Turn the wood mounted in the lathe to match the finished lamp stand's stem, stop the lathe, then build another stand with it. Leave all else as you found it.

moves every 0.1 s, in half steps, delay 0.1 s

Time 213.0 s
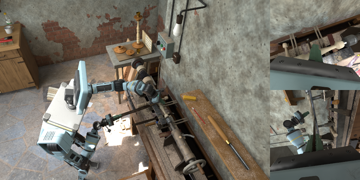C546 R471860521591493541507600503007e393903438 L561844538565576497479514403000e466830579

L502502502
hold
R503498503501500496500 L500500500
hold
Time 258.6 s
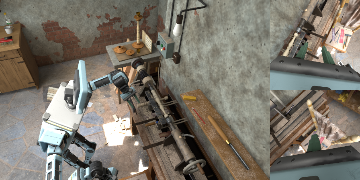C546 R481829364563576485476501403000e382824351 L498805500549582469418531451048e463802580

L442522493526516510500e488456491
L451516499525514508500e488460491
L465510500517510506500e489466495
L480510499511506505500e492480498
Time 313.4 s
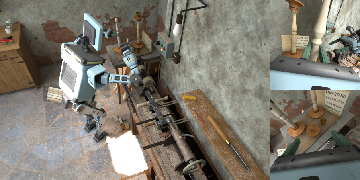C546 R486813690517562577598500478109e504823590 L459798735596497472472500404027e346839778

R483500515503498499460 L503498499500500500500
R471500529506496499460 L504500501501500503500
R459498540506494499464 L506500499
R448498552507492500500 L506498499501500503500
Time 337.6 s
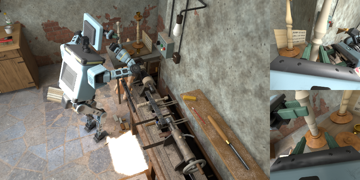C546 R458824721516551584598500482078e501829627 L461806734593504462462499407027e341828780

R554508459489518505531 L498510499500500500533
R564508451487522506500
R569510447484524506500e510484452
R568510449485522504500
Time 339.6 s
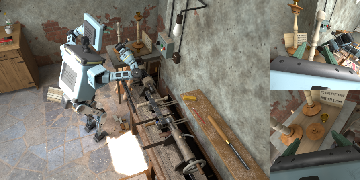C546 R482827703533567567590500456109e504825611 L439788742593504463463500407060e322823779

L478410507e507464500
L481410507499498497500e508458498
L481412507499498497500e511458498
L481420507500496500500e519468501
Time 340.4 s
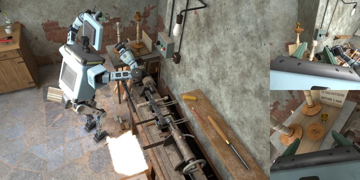C546 R482827703533567567590500456109e504825611 L432757745594503467467500406060e328809778

hold
hold
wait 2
R505514511
R512526522
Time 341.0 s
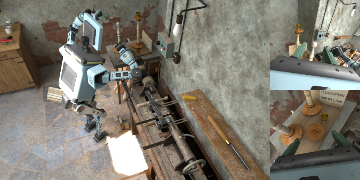C546 R482827703533567567590500456109e504826611 L432756745594503467467500406060e328809778

R515536532
R517542535
R517542535
R517540533
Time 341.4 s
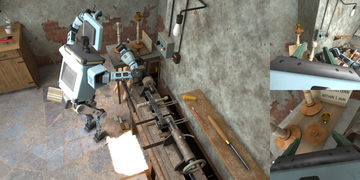C546 R486835710533567566590500456109e503831614 L432756745594503467467500406060e328809778

R514534529
R511526524
R508518517
R507512512e500500500
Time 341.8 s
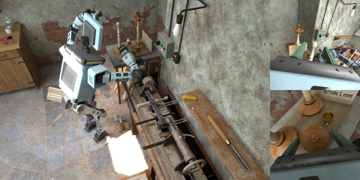C546 R488842716533567567590500456109e503835616 L432756745594503467467500406060e328809778

hold
hold
hold
R500500500500500500460
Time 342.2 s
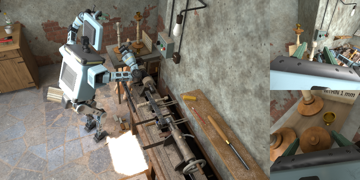C546 R489843717533567567590500456109e503834616 L432756745594503467467500406060e328809778

R500500500500500500460
R500500500500500500460
R500500500500500500460
R500500500500500500490
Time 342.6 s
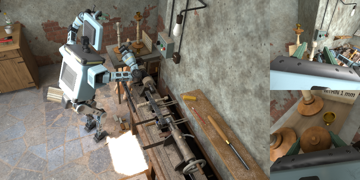C546 R489843717533567567590500456090e503834616 L432756745594503467467500406060e328809778

R500500500500500500490
R500500500500500500490
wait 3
R500496500
R499490497
R498478496
R496468492
R493458493
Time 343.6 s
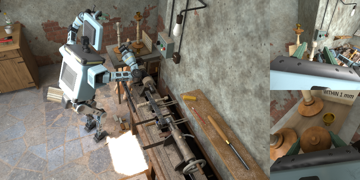C546 R489840717533567567590500456090e503832616 L432756745594503467467500406060e328809778

R489448495
R479436498
R469422503
R464414507
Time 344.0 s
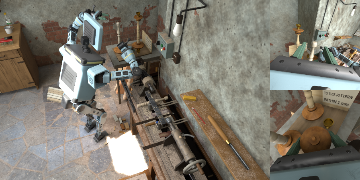C546 R485827716533567567590500456090e502824621 L432756745594503467467500406060e328809778

R464410507e487434537
R467408507
R471406504
R473406504
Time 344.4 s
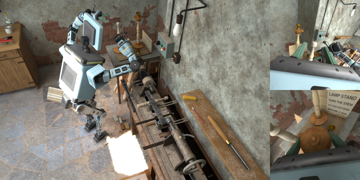C546 R478808717533567566590500456090e499810629 L432756745594503467467500406060e328809778

R478404504
R481404504e472432520
R482404502e469418503
R482402502e465418503
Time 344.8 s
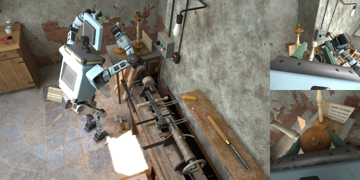C546 R473787718533567566590500456090e492794634 L432756745594503467467500406060e328809778

R481402504e459428511
R482404505
R483406503
R482410509
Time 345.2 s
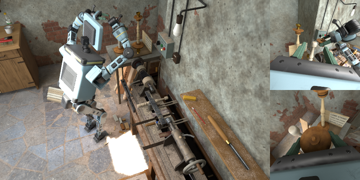C546 R469766719533567566590500456090e482779637 L432756745594503467467500406060e328809778

R481430518
R481454533
R481478550
R480494559
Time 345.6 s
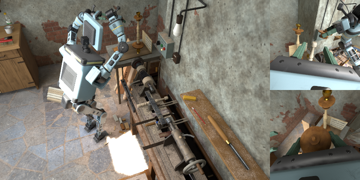C546 R465752724533567566590500456090e471771643 L432756745594503467467500406060e328809778

R482500560
R483504551503500499500
R486510539
R493514524
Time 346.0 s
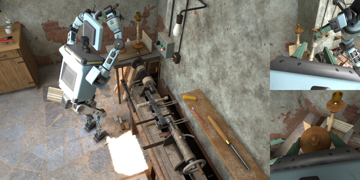C546 R461753736533567567590500456090e464771650 L432756745594503467467500406060e328809778

R499512509
R500508500
hold
hold
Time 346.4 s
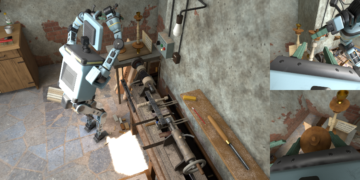C546 R460755738533567567590500456090e465772651 L432756745594503467467500406060e328809778

hold
R500502500
R500504500
R500506500
R500508500
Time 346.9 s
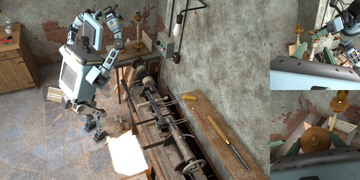C546 R460756738533567567590500456090e465773651 L432756745594503467467500406060e328809778

R498510499e507500497
R498510499499500497500e507500493
R498508499
R500508500
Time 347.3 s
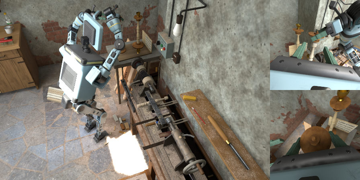C546 R460758738534566567590499456090e467773650 L432756745594503467467500406060e328809778

R500506500
R500504500
hold
hold
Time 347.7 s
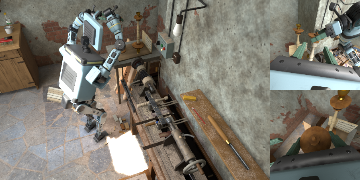C546 R460759738534566567590499456090e467774650 L432756745594503467467500406060e328809778

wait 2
R501502498
R501506498
R500508500
R499510502
R500508500
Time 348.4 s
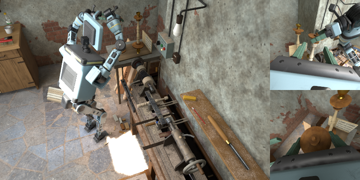C546 R460760738534566567590499456090e469775650 L432756745594503467467500406060e328809778

R500508500500500500500
hold
hold
R501504503
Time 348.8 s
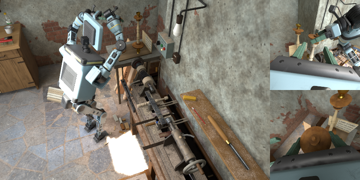C546 R460761738534566567590499455090e469775650 L432756745594503467467500406060e328809778

L500500500
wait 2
R501508503
R501514503
R502518504
R502518504
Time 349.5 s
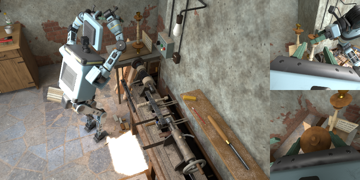C546 R460761738534565568590499455090e470776650 L432756745594503467467500406060e328809778

R502516504496500502500
hold
hold
R502514504
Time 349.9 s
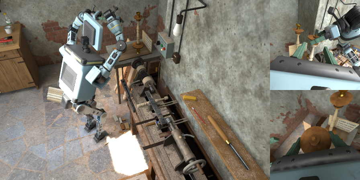C546 R460762738534566567590499455090e470776650 L432756745594503467467500406060e328809778

R502518504
R502520504
R502520504
hold
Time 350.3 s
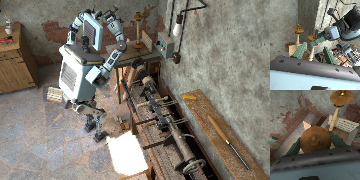C546 R460764738534566567590499455090e471777650 L432756745594503467467500406060e328809778

R502514504
hold
hold
R501514503
R501518503
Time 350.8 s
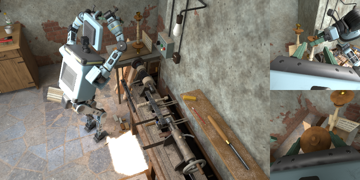C546 R460764738534566567590499455090e471777650 L432756745594503467467500406060e328809778

R502520504
R502520504
hold
hold
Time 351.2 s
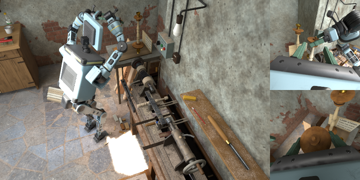C546 R460766738534566567590499455090e472778650 L432756745594503467467500406060e328809778

R501516506
R503520507
R503522507
R504526508496500502500
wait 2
R503520507
R503514507
R502508504497500501500
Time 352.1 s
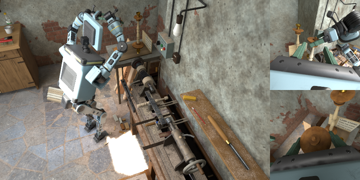C546 R460766738534566567590500455090e472779650 L432756745594503467467500406060e328809778

R500500500498500499500
R500494500
R500490500
R498486499
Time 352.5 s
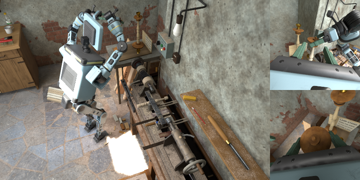C546 R460765738534567566589499455090e471778650 L432756745594503467467500406060e328809778

R497486498
hold
hold
hold
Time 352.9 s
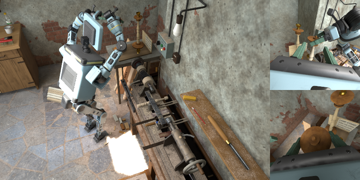C546 R460764738534566567590499455090e471777650 L432756745594503467467500406060e328809778

R500502500
R500506500
R501508498
R501506498
R498504499
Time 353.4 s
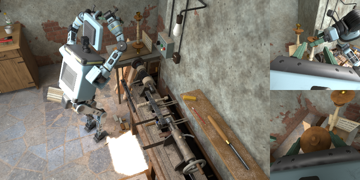C546 R460765738534566567590499455090e472778650 L432756745594503467467500406060e328809778

R498500499500500500519
hold
R500502500
hold
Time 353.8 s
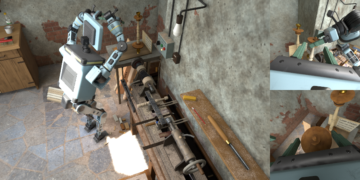C546 R460765738534566567589499455109e472778650 L432756745594503467467500406060e328809778

hold
hold
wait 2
R500500500
R498496496
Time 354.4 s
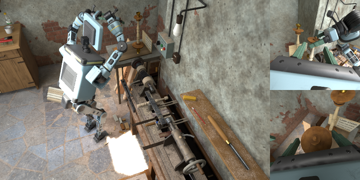C546 R460766738534566567590499455109e472778650 L432756745594503467467500406060e328809778

R495490489
R491484482
R488480478
R491482482
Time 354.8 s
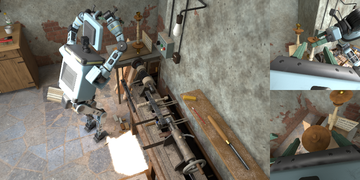C546 R458762735534566567589499455109e471776649 L432756745594503467467500406060e328809778

R492486487
R493480486
R490470479e491478484
R487458458
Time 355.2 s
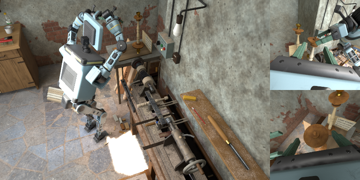C546 R456758731534566567590499456109e470773647 L432756745594503467467500406060e328809778

R486456438500502500461
R492474422501506503500
R504500418501508503500
R520536441499510502500e543510449
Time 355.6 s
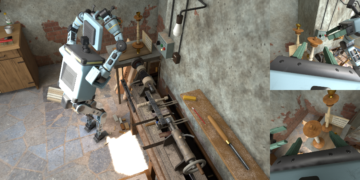C546 R455752715536566566588500452079e473770639 L432756745594503467467500406060e328809778

R532566471499510502500e547520454
R537584491499508502500e550536468
R542594502497508501500e548540467
R544598505497508501500e544542469
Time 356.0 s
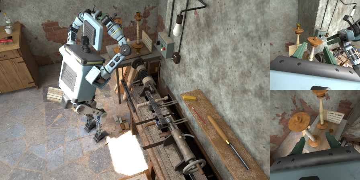C546 R463769712540567563584500446070e484777630 L432756745594503467467500406060e328809778

R543596504500508500500e543550478
R543596504500506500500e540554483
R543596504499506502500e537556484
R544596505499508502500e532554485
